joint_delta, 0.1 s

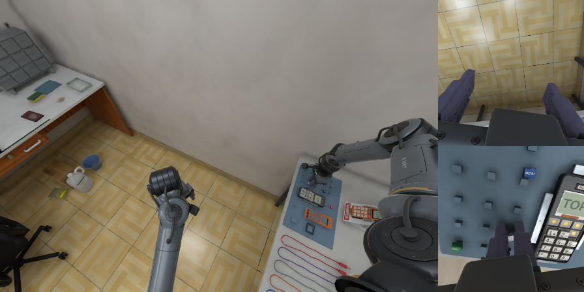R joints 40 80 -113 68 -17 13 -131, 173 -682 830, 0 0 -100, -66 75 0, 12. L joints 28 -13 -46 85 28 -115 21, 456 -81 1074, 0 0 -100, 0 -100 0, 94. Torso joints 605. Base. Camera 213 -49 1728, 43 -39 -82, -68 -74 0

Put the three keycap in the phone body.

R508514504518489494496497 B500500500
